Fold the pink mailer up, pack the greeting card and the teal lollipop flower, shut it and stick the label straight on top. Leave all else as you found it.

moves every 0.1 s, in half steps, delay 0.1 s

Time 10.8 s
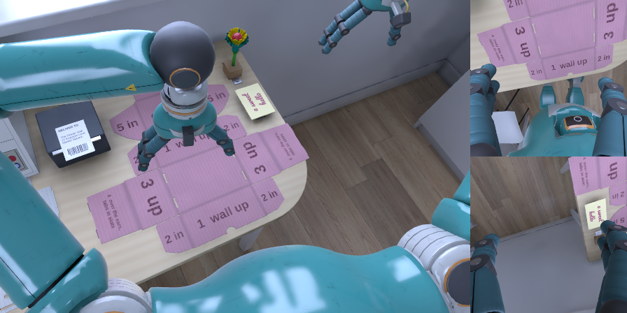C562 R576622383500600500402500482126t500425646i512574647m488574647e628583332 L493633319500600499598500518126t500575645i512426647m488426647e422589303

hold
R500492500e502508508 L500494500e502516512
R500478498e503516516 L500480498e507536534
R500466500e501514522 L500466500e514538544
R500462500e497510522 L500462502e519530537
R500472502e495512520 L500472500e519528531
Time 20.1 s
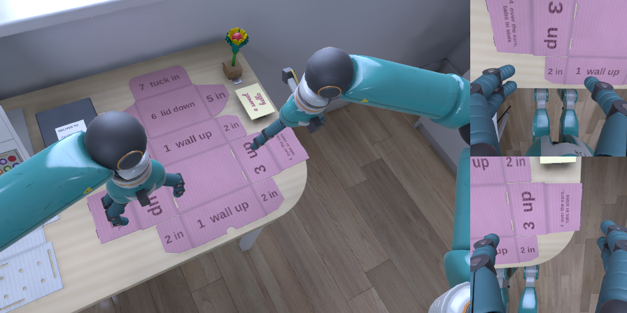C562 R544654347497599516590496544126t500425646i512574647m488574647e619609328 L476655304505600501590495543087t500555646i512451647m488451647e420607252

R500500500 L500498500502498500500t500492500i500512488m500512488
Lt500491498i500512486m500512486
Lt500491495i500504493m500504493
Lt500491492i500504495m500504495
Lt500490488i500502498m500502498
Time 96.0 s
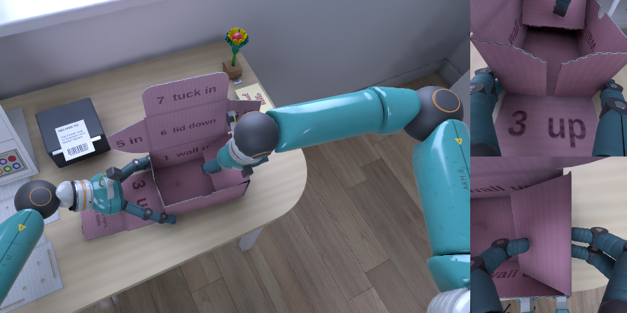C562 R515672334491597524594500534045t500468630i512530631m488530630e594612333 L477682322584544531536497407126t500576645i512431649m488433647e415650231

hold
Rt500500499
hold
R502502502502500500500t500501500i500492500m500492500
R504502506504500500500i500488500m500488500 Lm500502500
R506502512504500502500i500498500m500488500
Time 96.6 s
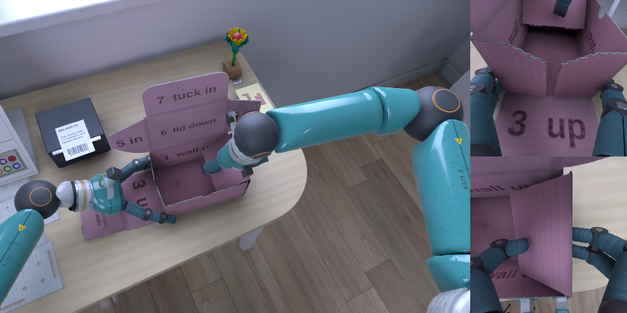C562 R515672334491596525594500534044t500468629i512529631m488529630e595612333 L477682322584544531536498407126t500576645i512431649m488433648e415650231

R509504514506500502500t500506498i500500499m500500499 Lt500498500
R508504512506500504500t500514495i500496497m500499497
R506506510506498508500t500519491i500489494m500494495 Lt500498500
R506508510506496512500t500511496i500492497m500495497
R504508508507494518500t500504500i500495499m500495499
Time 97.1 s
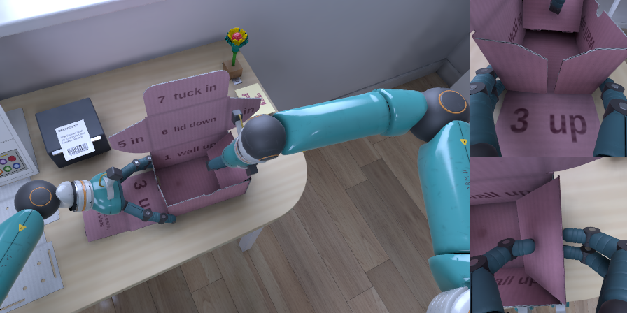C562 R517673337487595530594502534025t500479626i512520628m488521628e598613332 L477682322584544531536498407125t500575645i512432649m488433648e415650231

R502508506507492524500t500501503i500498501m500496500 Li500502500
R500512506507490528500t500502501i500498500 Lm500500501
R500514504505486530500t500507499i500494499m500493499e562514488 Lt500499501m500499500
R500516502503484532500t500509497i500493499m500493499e563516484 Li500501500
R502516500499484534500t500509497i500493499m500492499e567518479 Lt500499501
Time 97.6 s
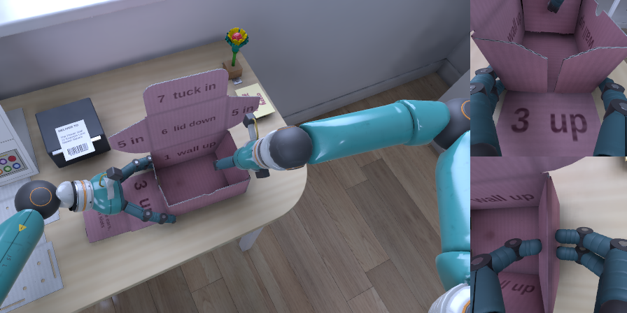C562 R517675339464587533588520543014t500484626i512515627m488515627e612616330 L477682322584544531536498407125t500575645i512432649m488433648e415650231

R502518500497482534500t500509497i500493499m500492499
R500520498497480534500t500509496i500493498m500491498 Li500500501
R498520498497482534500t500509496i500493499
R498522498497486526500t500510494m500492499 Lt500499500
R498522496t500512493i500493498m500492499 Li500501500
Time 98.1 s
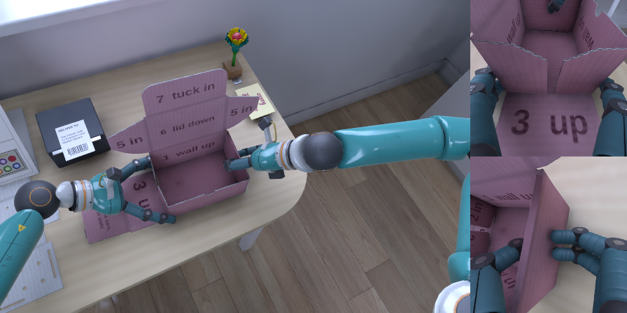C562 R517677340434571525570545556007t500487627i512510626m488511625e629620324 L477682322584544531536498407126t500576645i512431649m488433648e415650231

Ri500493499m500492500
hold
Rt500512493i500494500m500494501 Li500501500
R496522494t500511493i500495500m500495501
R496528496i500496500
R498532496496500500500t500510494i500497501m500496502 Lt500500501
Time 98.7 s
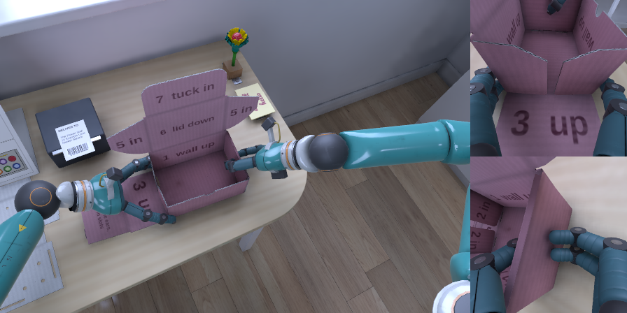C562 R517678339430568522566548558006t500486629i512508625m488509625e631620323 L478682322584544531536498407126t500576645i512432648m488433648e415650231

R500526498t500509494i500498502m500498502
R500530498t500509495i500499502m500498503 L500500502
R500530498t500509495m500499503
R500530498t500508495
R500534498i500500503 Lt500498501
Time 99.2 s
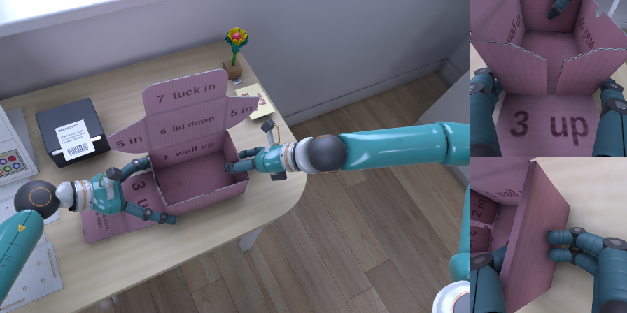C562 R517679340430568522565549558006t500485629i512508625m488508624e631622323 L478682322584544531536498407126t500577645i512431648m488433648e415650231

hold
Rt500508496m500500503 Lt500498500
R500532500 Lt500498500
Ri500500502
Lt500498500
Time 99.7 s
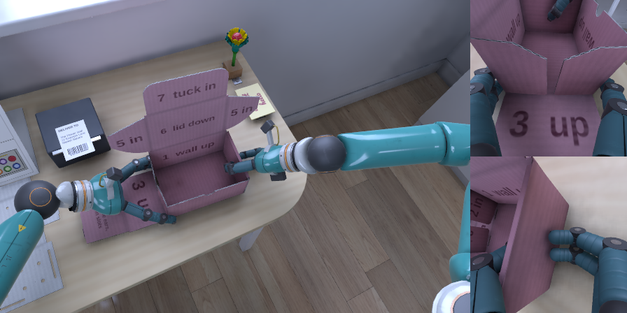C562 R517680340430568522566549557007t500484629i512508626m488508625e631622323 L478682322584544531536498407126t500576645i512431648m488433648e415650231

R500518500t500504498i500500501m500500501 Li500496499m500505499
R500498500t500499500i500499500m500499500 Lt500499501m500509499
R500488500t500498500i500501500m500501500 Lt500497501i500497499m500500499
R500488502t500497499i500502499m500502499 Lt500490504i500503501m500499501
R500492500t500498499 Lt500483505i500509502m500502502
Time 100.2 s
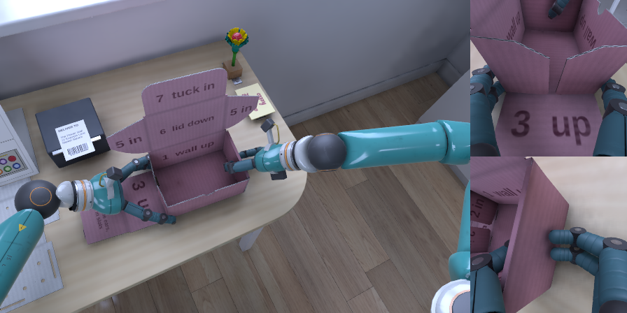C562 R517678340430569521566549557010t500482629i512509626m488509626e631621323 L477682322584544531536498407126t500576645i512428647m488435646e415650231

R500496500i500502500 Lt500484505i500511503m500510504
R498494502502504492500i500503501m500502501 Lt500488503m500514504
R496486504503510478500i500504503m500504503 Li500509502m500515503
R496480502505512468500t500501501i500505504m500505504
R498480502507514464500m500504504e439474524 Li500507501
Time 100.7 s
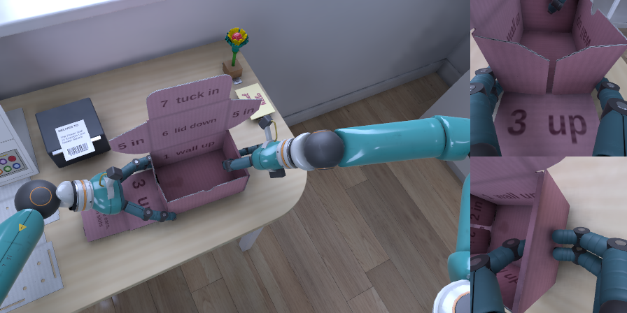C562 R517676340439575526573541555015t500481628i512513627m488513627e628620325 L477682322584544531536498407120t500570647i512433649m488434648e415650231

R500484500507516462500i500503502m500503503e427472525 Li500505501
R500486498507518462500
R500490496507520464500
R500486496507520464500i500501501
R502490496505514472500
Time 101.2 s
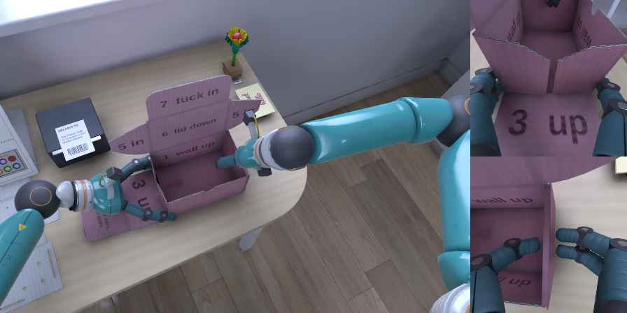C562 R518672340472588538590510543017t500482629i512516630m488516630e610614331 L477682322584544531536498407120t500571647i512434648m488434648e415650231

R502494498501506486500m500501500
R502500500500502496500
hold
hold
hold
Rt500504500i500496500m500496500
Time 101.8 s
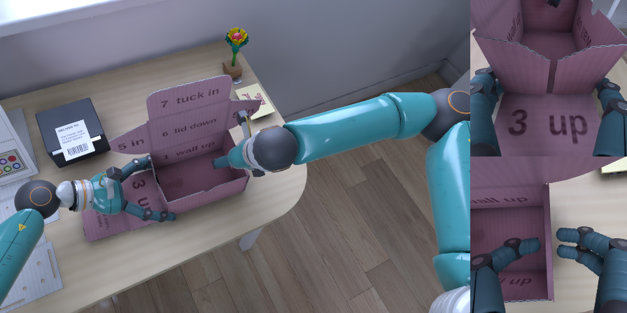C562 R518671340483590540592500539018t500482629i512517631m488517630e601612332 L477682322584544531536498407120t500571647i512434648m488434648e415650231

Rt500505500i500495500m500495500
Rt500505500i500495500
Rt500504500i500495500m500495500
Rt500503500i500495500m500495500
Rt500503500i500495500m500495500
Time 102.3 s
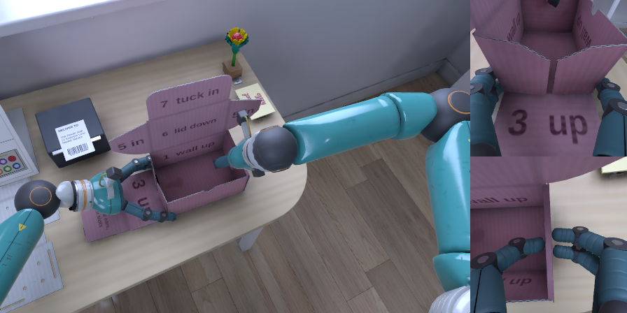C562 R518671340483590540592500539007t500487630i512511631m488512630e601612332 L477682322584544531536498407120t500571647i512434648m488434648e415650231

Rt500504500i500500499m500495500
Rt500501498i500498498m500499499
Rt500506495i500494496m500495496
Rt500511491i500489494m500491493 Lm500514503
Rt500512492i500489494m500490494
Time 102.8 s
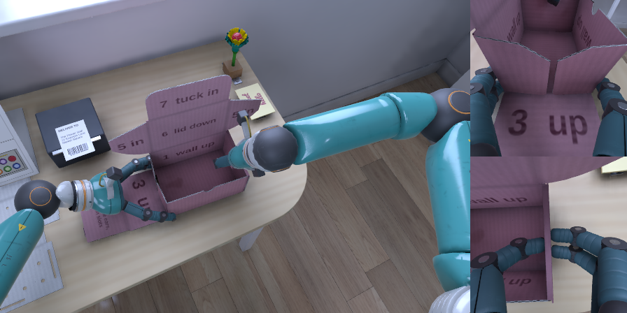C562 R518671340483590540592500539003t500489629i512509630m488509630e601612332 L477682322584544531536498407120t500571647i512434648m488434648e415650231

Rm500490495
Rt500512493
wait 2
R500502500
R498506500 Lt500490502m500515503
R498510500
R498512498
hold
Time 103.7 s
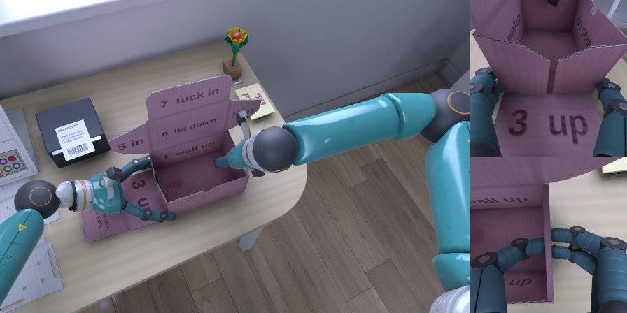C562 R518672340483590540592500539002t500490628i512509630m488508630e601612332 L477682322584544531536498407120t500571646i512434648m488434648e415650231

R498512498
hold
hold
L473488485498498498500t500495502i500503501m500508502
L445476468494494496500t500500501i500500501m500500501
R502510500 L418474457488488496500t500501500i500498500m500498500
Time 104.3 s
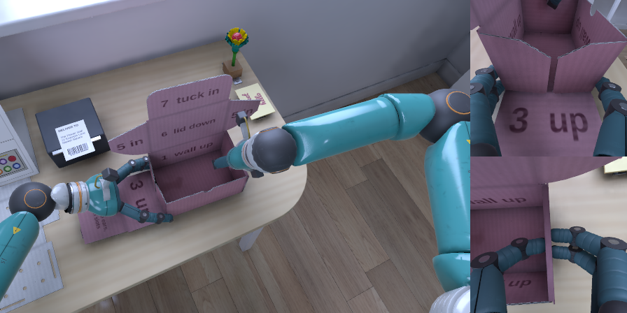C562 R518672339482590540592501539002t500490628i512509630m488509630e601612332 L474680320584544532537497407118t500570646i512434649m488436648e414649229

L416476459484486495500t500506499i500495499m500491499
L447486476t500510496i500490496m500488496
L482496493t500508497m500490497
R504512502 Li500493497m500493497
Li500496498
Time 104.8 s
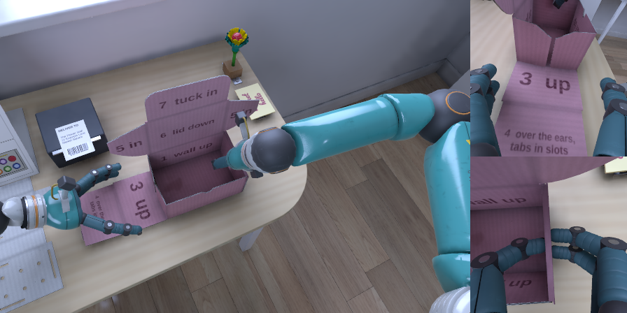C562 R517672339482590540592501539002t500490628i512509630m488509630e601612332 L460676313583544535544488411126t500578644i512425646m488425646e409643219

Lm500498499
hold
L500502502
Li500499500
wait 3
Lt500498501i500502501m500501501
Lt500497501i500503501m500502501
Lt500496502i500504502m500503502
hold
Lm500502501
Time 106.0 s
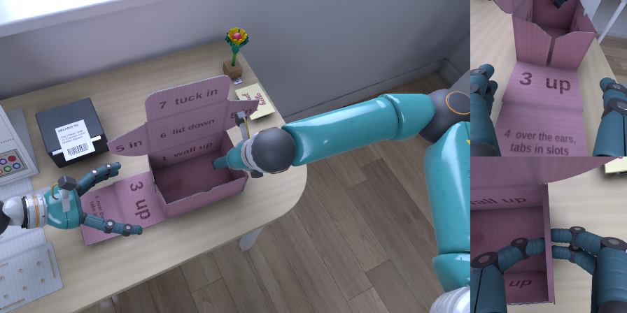C562 R517672339482590540592501539002t500490628i512509630m488509630e601612332 L460676313583544535544488411126t500576645i512425646m488424646e409643219

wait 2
Rt500511493m500489494
L496498498490492504500t500492500i500509500m500508500
L490494492474480513500t500488500i500512500m500512500
L484490491463472519500i500511500m500512500
L484488491459470522500t500491499i500511499m500511499
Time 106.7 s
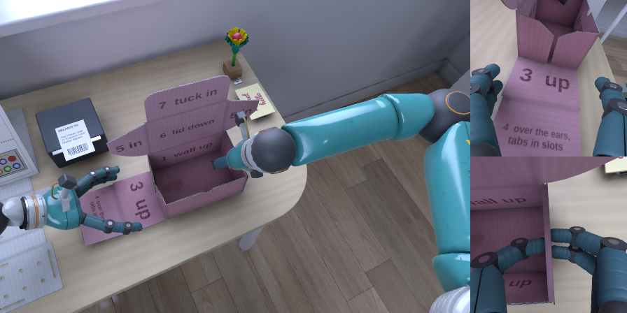C562 R517672339482590540592501539002t500490628i512508630m488508630e601612332 L459676312578551536550483415118t500569646i512433647m488433647e408639217

L484488491459472522500t500493500i500511500m500511500
L484488491459472522500t500494500i500511500m500511500
L482490491459470522500t500494500i500512500m500512500
L482492491461468521500t500493499i500512497m500512497
L484494493463466521500t500493499i500512493m500512493
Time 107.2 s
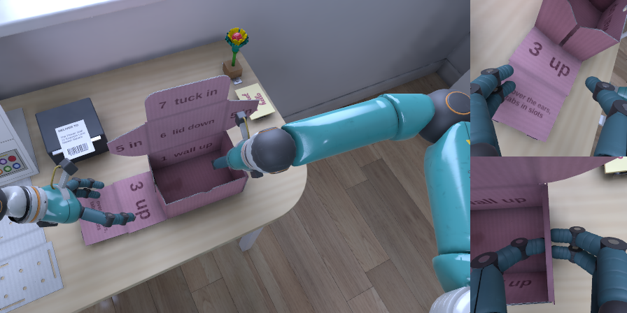C562 R517672339482590540592501539002t500490628i512508629m488508629e601612332 L454673309556578530575468443090t500557646i512449647m488449647e406623219

L486498493465462519500t500492500i500513487m500513487
L486502493469460517500t500492499i500512487m500512487
L484506495473456517500t500491495i500504493m500504493
L486510495475454517500t500490491i500503495m500503495
L488512494477454517500t500490488i500502498m500502498
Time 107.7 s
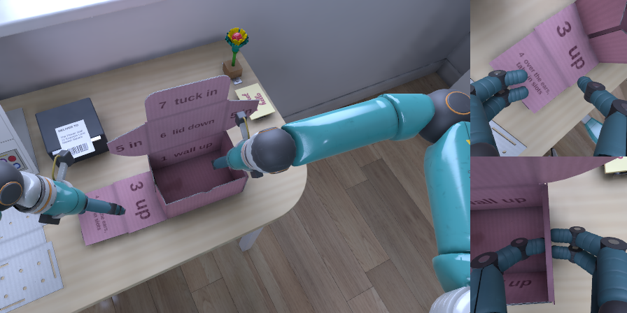C562 R517672339482590540592501539002t500490628i512508629m488508629e601612332 L449673307531593519594471484060t500545644i512468633m488468633e407617225

L488512494479454517500t500489492i500500499m500500499
L486512497479454517500t500494500i500502498m500502498
L488516496481458515500t500501500i500501500m500501500
L490520496484466513500t500500496e509496526
L492524498488476508500t500498494
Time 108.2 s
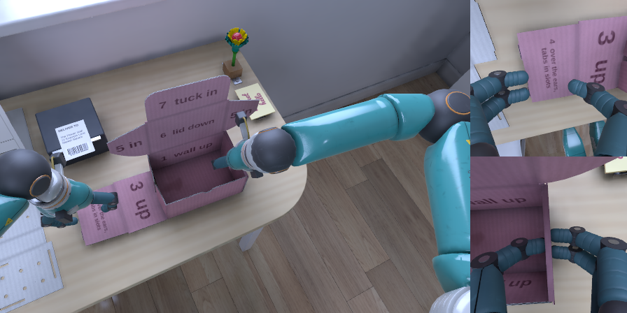C562 R518672339482590540592501539002t500490628i512508629m488508629e601612332 L445677305510599508595488529046t500533635i512470630m488470630e409616232

L496528500492486504500t500499498i500502499m500502499
L498532500496492502500t500496499i500505498m500504498
L498536500t500501500i500501499m500501499
L500528502t500497498i500502499m500502499
Lt500500499i500497501m500497501
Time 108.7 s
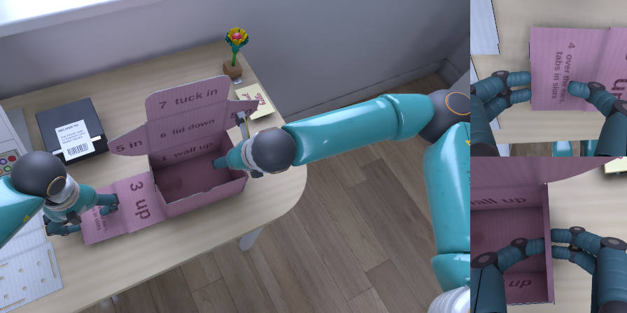C562 R518672339482590540592501539002t500490628i512508629m488508629e601613332 L443684304505600503591494542041t500531631i512473630m488473629e410618235

L500504500
hold
hold
L498500502
L496500504
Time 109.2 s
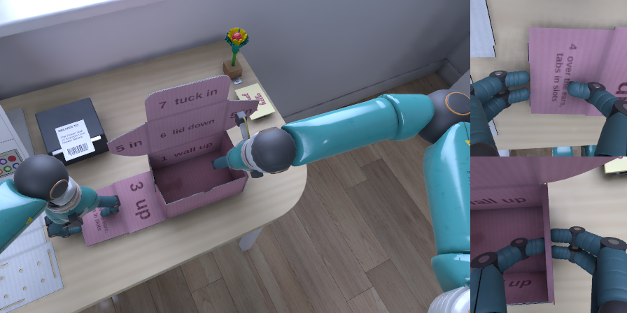C562 R518672339482590540592501539002t500490628i512508629m488508629e601613332 L443686304505600503591494542043t500531630i512470630m488470630e410619235

L496500504
L494500506500502500500
L494502504
L498506502
L500510502
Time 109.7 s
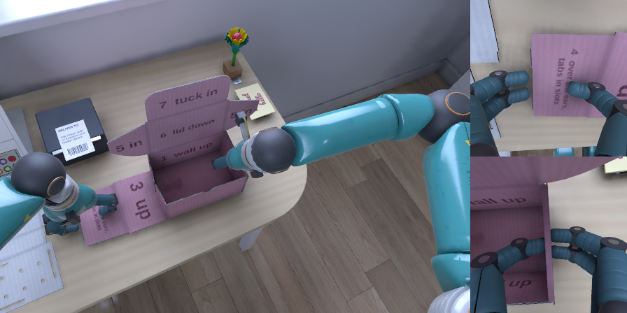C562 R518672339482590540592501539002t500490628i512508629m488508629e601613332 L442686305505600503591494541043t500531630i512470630m488470630e410619235

L500510502
L500508500
L500508500
L500510500
L500500502m500500501
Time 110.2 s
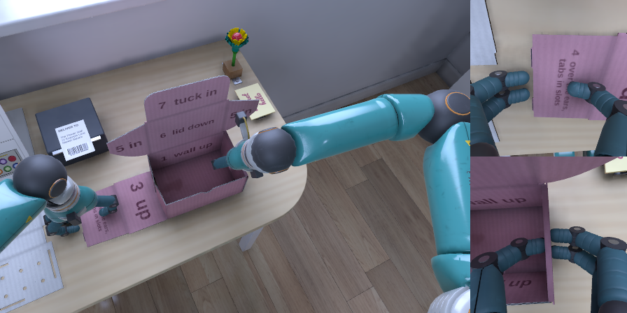C562 R517672339482590540592501539002t500490628i512508629m488508629e601613332 L442688305505600503591494541043t500531630i512470630m488470630e410620235

Rt500511494i500490496m500489493
hold
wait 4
L502502500498500500500
hold
L504502504
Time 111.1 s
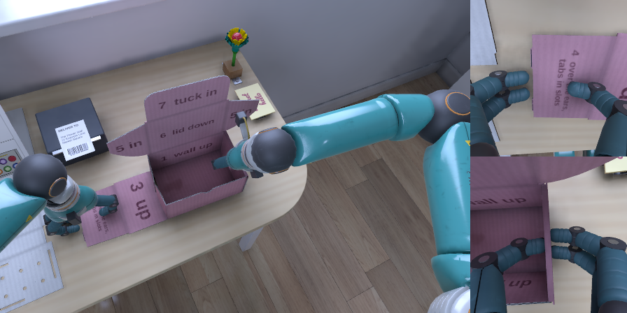C562 R518672339482590541592501539002t500490628i512508630m488508629e601613332 L442688305505600502591495541044t500531630i512470630m488470630e410620236

L506502504
L508502504
L508502504
L508502506
L510502506
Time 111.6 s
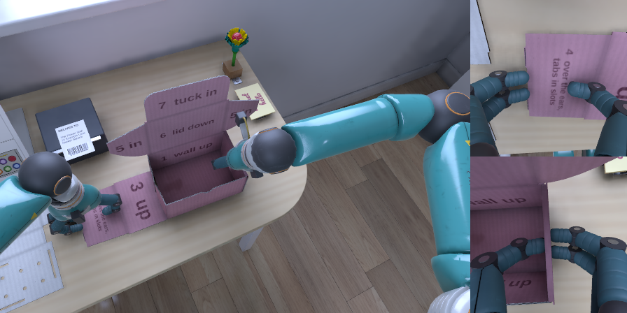C562 R518672339482590541592501539002t500490628i512508630m488508629e601613332 L444688306505600502591495541044t500531630i512470630m488470631e411620237

L500500500
L496502500i500502500m500502500
R502510500 Lm500502500
hold
L500502500
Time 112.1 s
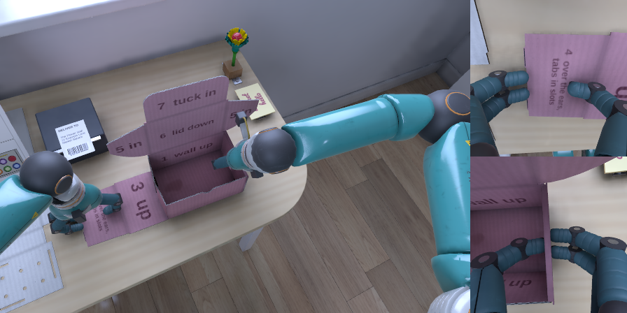C562 R518672339482590541592500539002t500490628i512508630m488508629e601613332 L444688306505600502591495541044t500531630i512470631m488470631e411620237

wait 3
L502502502
L502498502
L502492502
L504484502
R504512502 L504476502
L508468506i500501499
